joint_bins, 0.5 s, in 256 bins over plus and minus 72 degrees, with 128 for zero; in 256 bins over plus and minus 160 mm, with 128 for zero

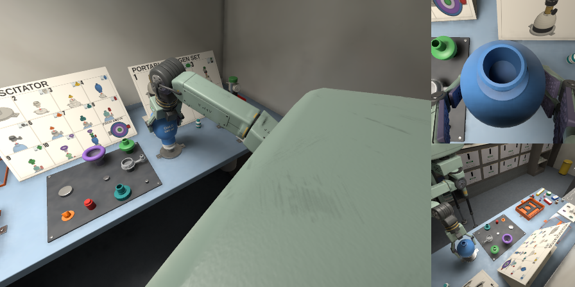R joints 98 95 -73 100 -93 79 23, 670 -405 125, 46 -14 -88, -33 -94 -2, 92. Torso joints 586. Base. Camera 204 -69 516, 43 -61 -67, -82 -57 0

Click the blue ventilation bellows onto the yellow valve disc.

137 121 128 142 118 117 132 178 128 128 128 128
